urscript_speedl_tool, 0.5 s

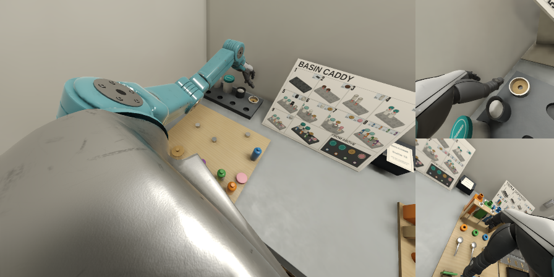R 536 337 -155, 1 100 0, 83 -1 56, 96, tips 15 -12 123, 21 106 124, 4 106 125. L 187 446 655, 1 100 1, -72 1 -69, 35, tips 70 -57 107, 21 -125 112, 4 -90 127. Base. Camera 539, 0 82 57, 100 0 0

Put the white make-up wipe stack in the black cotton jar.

speedl(in_tool([0.000, 0.000, 0.000, 0.00, 0.00, 0.00]), a=5) # right
rq_move(0) # right
set_thumb([0.000, 0.000, 0.000]) # right
set_index([0.000, 0.000, 0.000]) # right
set_middle([0.000, 0.000, 0.000]) # right
speedl(in_tool([0.000, 0.000, 0.000, 0.00, 0.00, 0.00]), a=5) # left
rq_move(224) # left
set_thumb([-0.024, -0.001, -0.005]) # left
set_index([-0.010, 0.066, 0.038]) # left
set_middle([0.000, 0.066, 0.013]) # left
set_base([0.000, 0.000, 0.000])
